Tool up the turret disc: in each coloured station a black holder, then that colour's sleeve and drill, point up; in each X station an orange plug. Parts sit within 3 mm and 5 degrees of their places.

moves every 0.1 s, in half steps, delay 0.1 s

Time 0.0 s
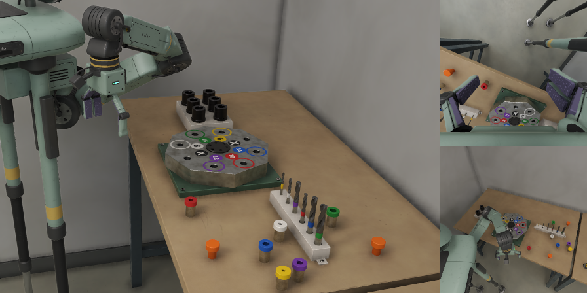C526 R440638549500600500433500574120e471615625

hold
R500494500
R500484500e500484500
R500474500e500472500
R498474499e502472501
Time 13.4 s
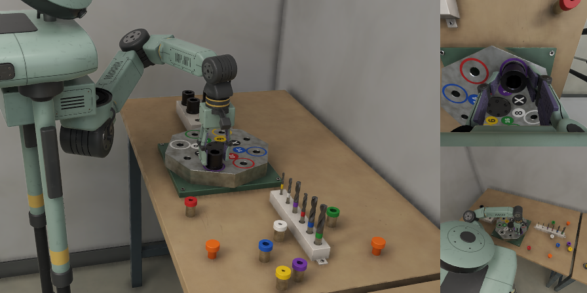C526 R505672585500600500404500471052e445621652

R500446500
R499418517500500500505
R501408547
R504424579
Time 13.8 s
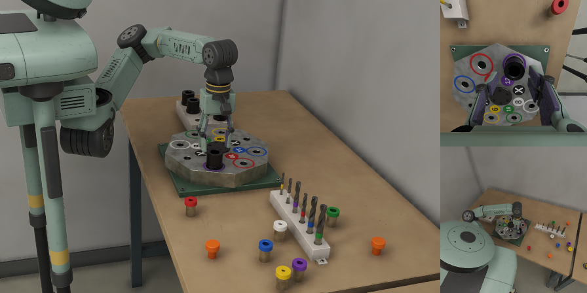C526 R505660587500600500404500471058e444618651

R505450603
R506478615
R507496620e452524518
R507510617e445502508
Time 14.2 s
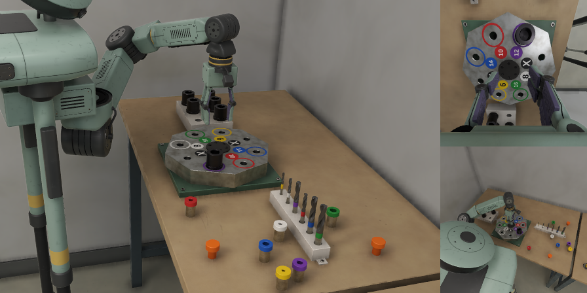C526 R506651611500600499404500471058e433621655

R507518620e447502506
R505522619
R507526620e468512505
R507526620e470498499
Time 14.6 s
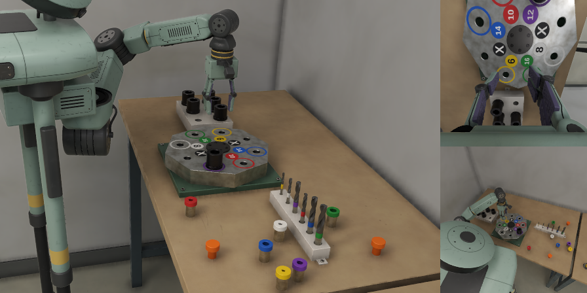C526 R507655632500600499404500471058e426623656

R507524620e479502501
R505524619
R507528617
R506528612
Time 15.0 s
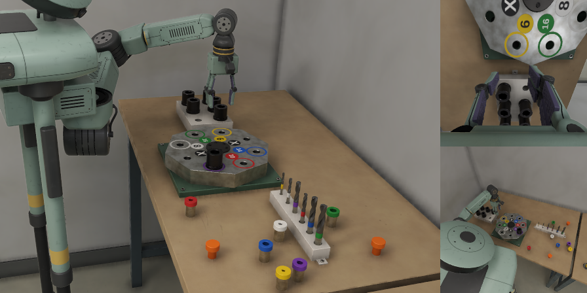C526 R508660660500600499404500471058e422626657

R506528599
R505528581
R505526552
R503518528
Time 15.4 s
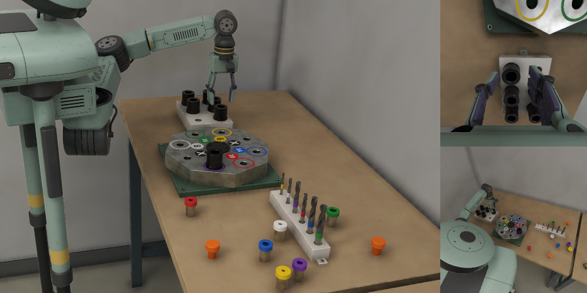C526 R509666677500600499404500471058e424629658

R501510511
hold
hold
hold
R500518500e494494498
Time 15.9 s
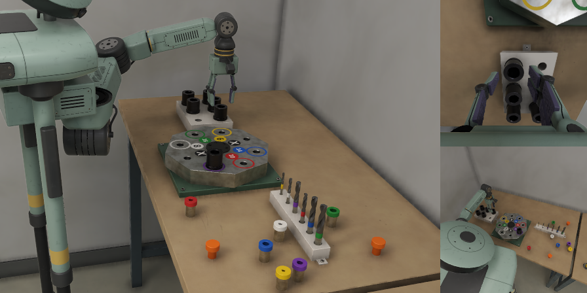C526 R509667678500600500404500471058e424630659

R500538500e490490497
R500546500e492500501
R500540500500500500460
R500528500500500500460
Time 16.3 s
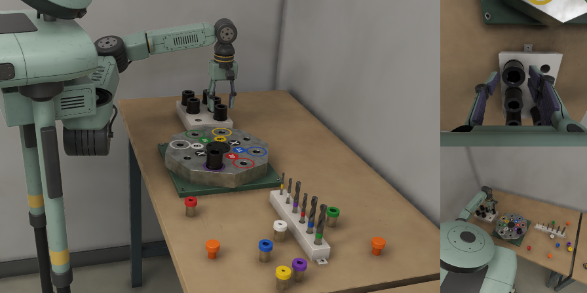C526 R509674678500600500404500471058e422630659

R500516500500500500460
R500506500500500500460
R500502500500500500460
R500502500500500500490
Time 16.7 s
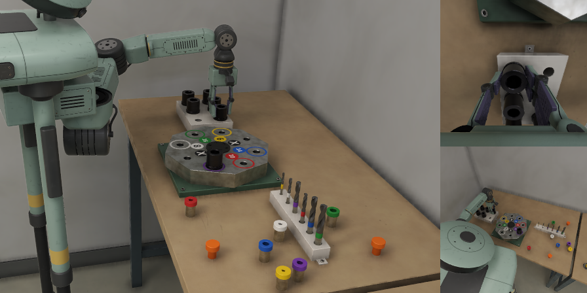C526 R509677678500600500404500471043e422631659

R500502500500500500490
R500502500500500500490
hold
hold
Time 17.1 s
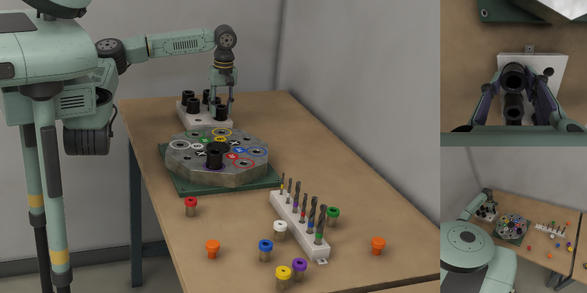C526 R509677678500600500404500471043e422631659

R500474500
R500446500
R500426500
R501426496
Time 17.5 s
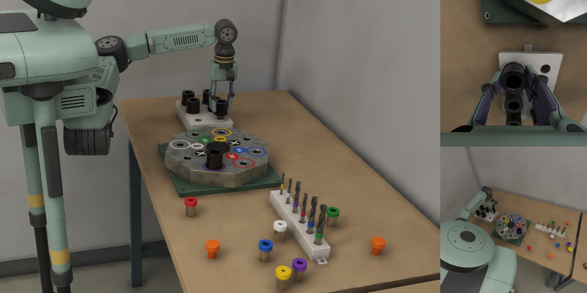C526 R509671678500600500404500471043e423629658

R503438480
R508450458
R513464429
R516472408
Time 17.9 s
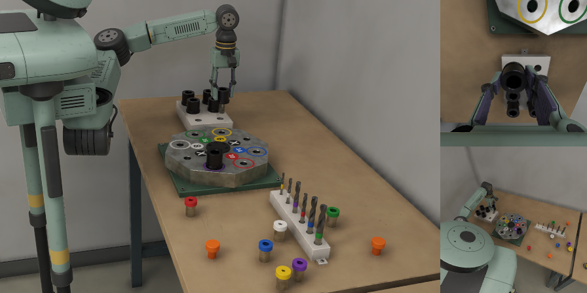C526 R510659673500600500404500471043e424623656

R520480394
R521486389
R521492387
R521494384
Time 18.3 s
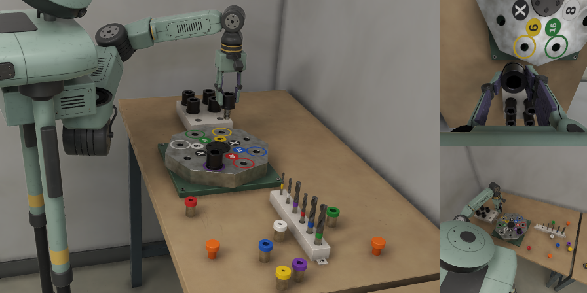C526 R514656651500600501404500471043e427619654

R521498384
R521500387
R521502384e546494490
R521502384e557506492
